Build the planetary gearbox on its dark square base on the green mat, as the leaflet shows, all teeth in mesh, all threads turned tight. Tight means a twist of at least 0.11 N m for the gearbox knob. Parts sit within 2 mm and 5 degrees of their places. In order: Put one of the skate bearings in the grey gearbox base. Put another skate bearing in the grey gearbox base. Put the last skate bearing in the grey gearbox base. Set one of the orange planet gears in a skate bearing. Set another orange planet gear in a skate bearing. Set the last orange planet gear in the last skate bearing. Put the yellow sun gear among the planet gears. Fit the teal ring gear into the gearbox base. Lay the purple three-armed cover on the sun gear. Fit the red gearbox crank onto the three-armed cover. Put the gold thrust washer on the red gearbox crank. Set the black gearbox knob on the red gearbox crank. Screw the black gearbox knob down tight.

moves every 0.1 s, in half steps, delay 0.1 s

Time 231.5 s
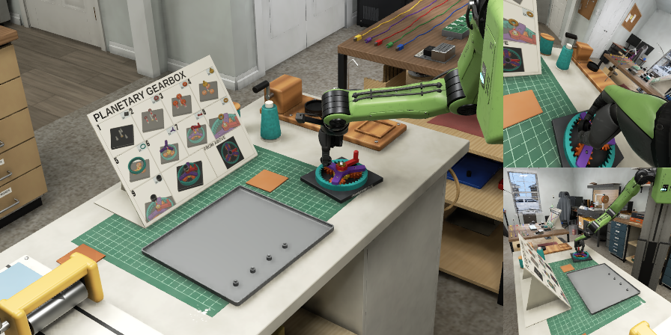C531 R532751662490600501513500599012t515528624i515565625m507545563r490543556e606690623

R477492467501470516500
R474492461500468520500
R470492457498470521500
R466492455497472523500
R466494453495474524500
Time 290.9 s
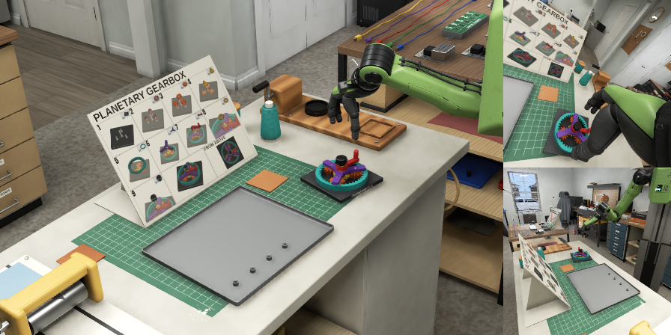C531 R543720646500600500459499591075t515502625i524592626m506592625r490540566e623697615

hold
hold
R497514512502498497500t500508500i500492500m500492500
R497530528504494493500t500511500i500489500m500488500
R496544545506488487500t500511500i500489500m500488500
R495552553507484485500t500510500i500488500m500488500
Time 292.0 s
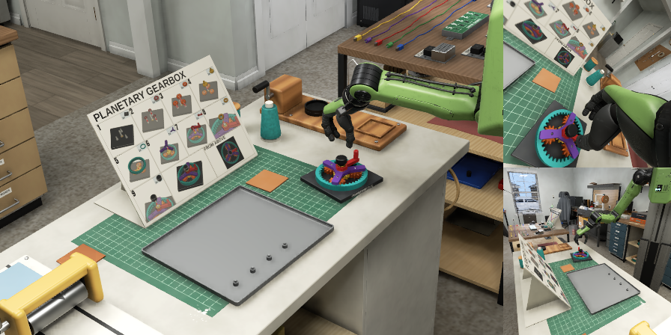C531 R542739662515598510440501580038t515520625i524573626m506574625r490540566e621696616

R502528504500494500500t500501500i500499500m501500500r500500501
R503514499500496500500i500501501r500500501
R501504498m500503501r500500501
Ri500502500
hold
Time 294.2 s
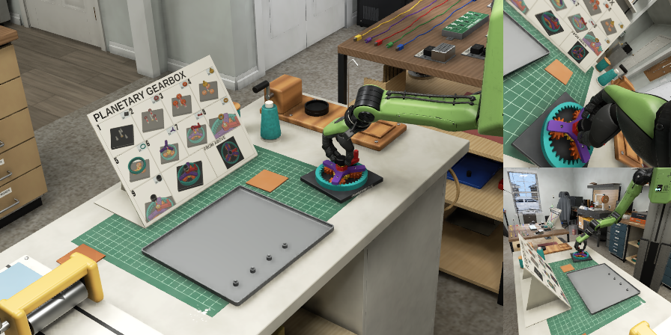C531 R542752663514598513431500572024t515527625i524567625m506566625r490540566e621698613

Rt500502500i500499500
R501500498499502502500t501518495i499494498m500493497r500500499
R501500498497510505500t503531489i498488496m500487494r500500497
R502500501492520509500
R501500503491526511500i498487496m499486494r500500497
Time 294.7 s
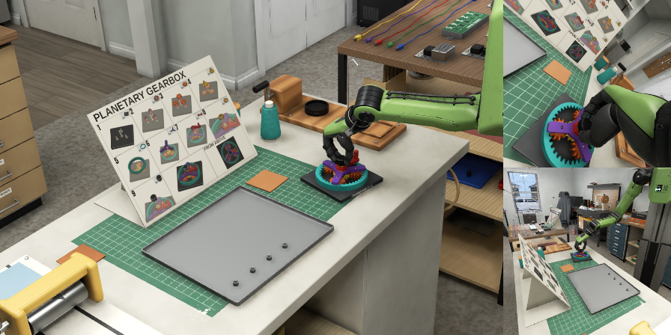C531 R542752663512599510435500576020t514529624i524564625m507565625r490540564e622698613

R501498503491526511500t505531487i498485495m499484493r500500497
R502498504492526514500t507535485i498484494m499482492
R503500502493524512500t509538482i497483493m499481491r500500497
R503498502496514507500i497484494
R502500501498506503500m498480491r500501497
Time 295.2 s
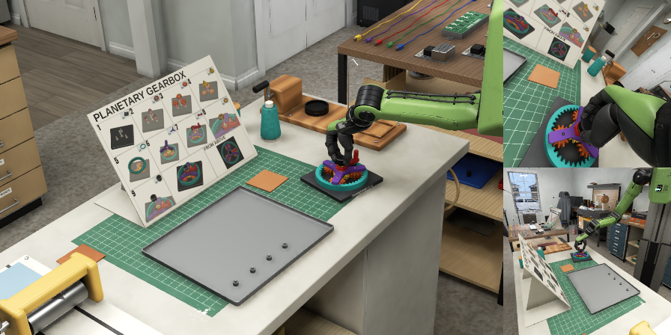C531 R542752663502600501453500588019t511530624i524562625m507565625r490541560e622698614

Rt511538482r500501497
hold
R503500502500502500500
R503500502497510505500t513538482r500501499
R505500503494518510500
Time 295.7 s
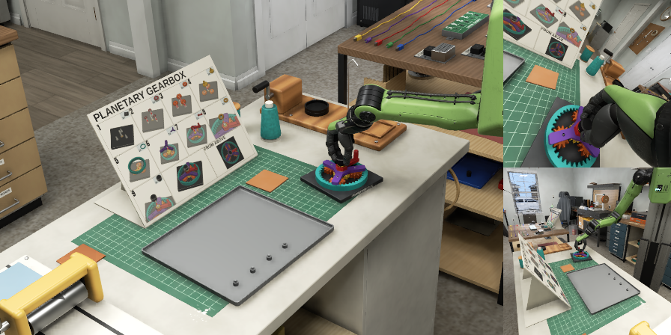C531 R542752663501600501455500589019t511530624i525562625m507565625r490542557e622698614

R505498503494520513500
R503500502494520513500
R503500502
R503498502498506503500t515538481i496483493r500501500
hold
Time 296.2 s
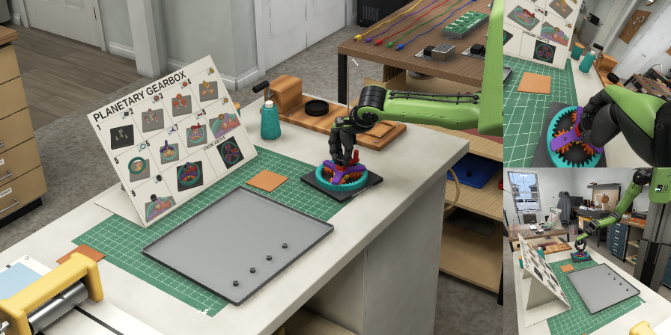C531 R542752663492600497468500595018t510530624i525562625m507565625r490542556e624697614

hold
R503500502499506506500t517538481
R503500502497512512500
R506500501496516514500
R506500501496514514500
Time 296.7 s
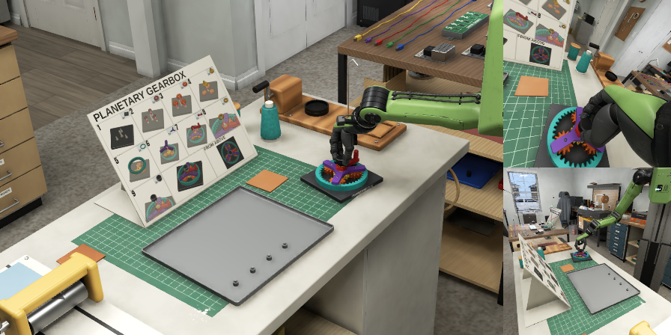C531 R542752663486599496473500596018t511531624i525562625m507565625r490543556e625697614

R503500502498510508500
Rt518537481i495481492
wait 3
Rt514529488i496485494m499485493
Rt506510497i498495498m500495498
Rt500499500i500501500m500501500
Rt500498500i500502500m500502500
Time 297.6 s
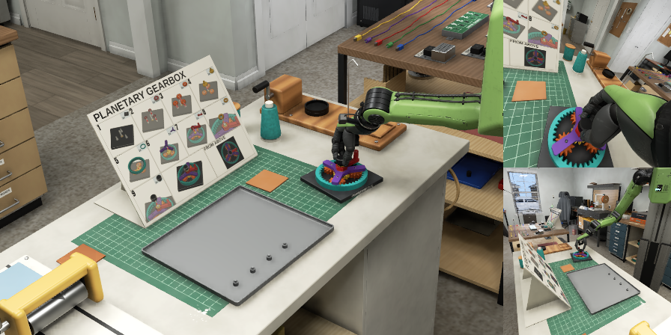C531 R542752663481598496478500597019t511531624i525564625m506565625r490543556e627697614

Rt500497500i500503500m500503500
Rt501497500i500504500m500504500
Rt503487500i500512500m500511500r500498504
Rt503481500i499518500m500519500r500499505
Rt503477500i499522500m500523500r500499505
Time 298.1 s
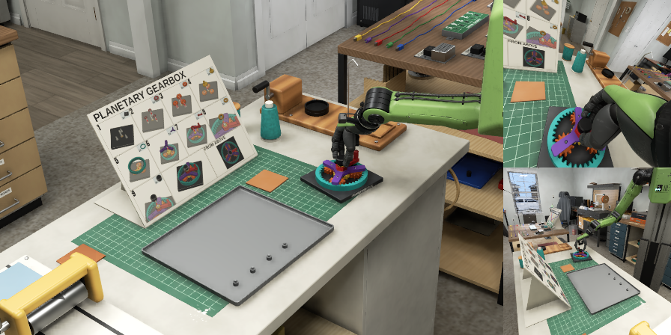C531 R542752663481598496479500598032t512524624i525570625m506571625r490543557e627697614

Rt501485500i499515500m500514500r500499505
Rt501492500r500499505
Rr500499504
hold
hold
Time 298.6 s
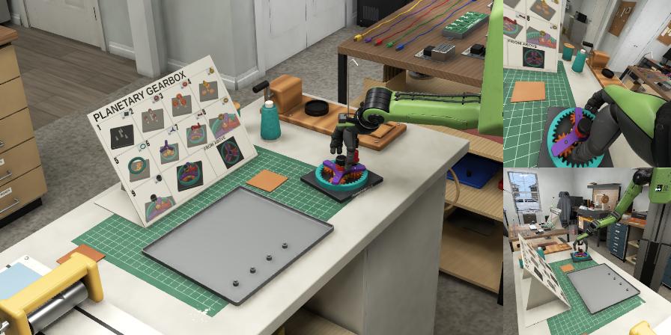C531 R542752663481598496479500598075t515502624i524592625m506592625r490541565e627697614

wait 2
R501498498
R501490498501500498500
R498482499501502498500
R498470499500504496500
R498460499501504494500
R497444493502504492500
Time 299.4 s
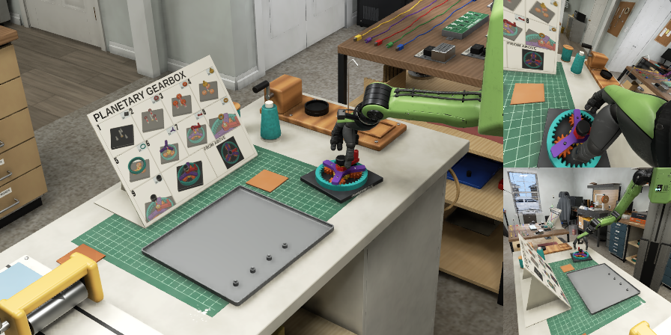C531 R543749663482598496480500598075t515501624i524592625m506592625r490541566e627696615

R496432484502502489500
R497426470503496488500
R496428457503488488500
R496436446503478488500
R494444440503472488500
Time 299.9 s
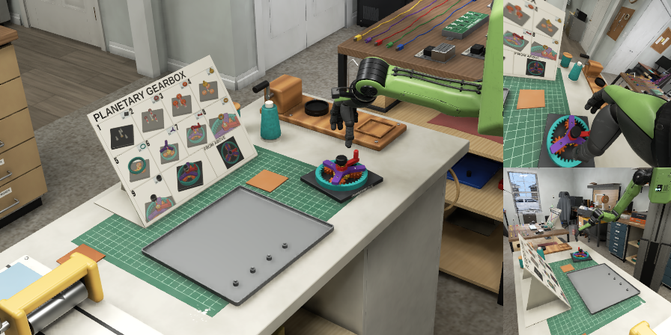C531 R542730657491600498478500597075t515502624i524592625m506592625r490541566e624695618

R496456449502474489500
R496468460502478492500
R497484477500488496500
hold
hold
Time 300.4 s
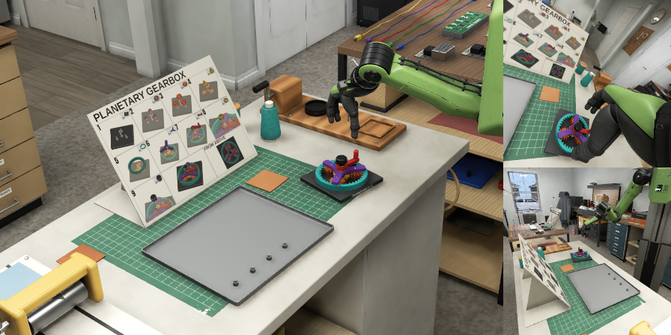C531 R542720646500600500458500591075t515502624i524592625m506592625r490541566e622697615

hold
hold
hold
R498500499
hold
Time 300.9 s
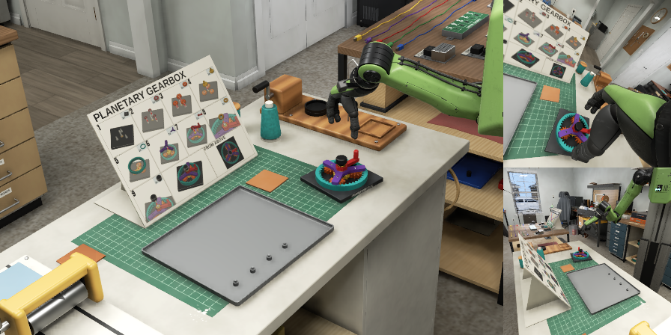C531 R542720646500600500458500591075t515502624i524592625m506592625r490541566e622697615

hold
hold
hold
hold
hold
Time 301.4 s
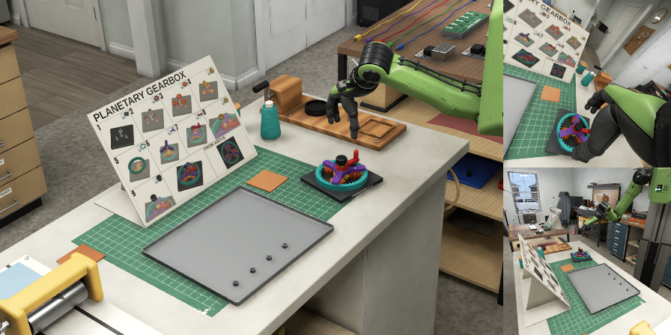C531 R542720645500600500458500591075t515502624i524592625m506592625r490541566e621697615

done
